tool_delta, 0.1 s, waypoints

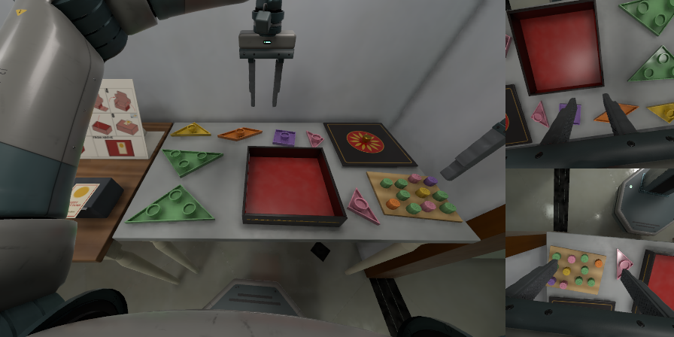R 493 280 226, 0 100 0, -100 0 7, 128. L 33 250 490, 0 100 0, -100 0 2, 53. Base. Camera 1290, 0 75 66, 100 0 0

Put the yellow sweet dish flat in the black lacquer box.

R500499500500500500500 L467556530500500496500 B500500500
